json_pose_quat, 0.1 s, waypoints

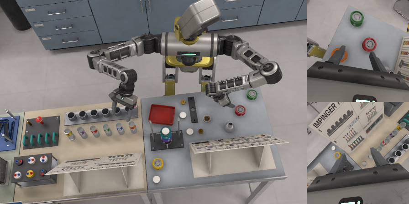R 495 -301 297, 52 -23 -82, -41 -91 0, 74. L 263 234 82, -21 53 -82, 93 36 -1, 74. Base. Camera 1126 25 1625, -47 -12 -88, -10 99 -8
{"right": {"position": [0.495, -0.301, 0.297], "rotation": [0.061, 0.933, -0.199, 0.293], "gripper": 0.074}, "left": {"position": [0.263, 0.234, 0.082], "rotation": [0.249, -0.541, -0.786, -0.168], "gripper": 0.074}, "base": [0.000, 0.000, 0.000]}

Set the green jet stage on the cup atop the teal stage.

{"right": {"position": [0.494, -0.301, 0.296]}, "left": {"position": [0.232, 0.302, 0.070], "rotation": [0.272, -0.421, -0.855, -0.134]}}
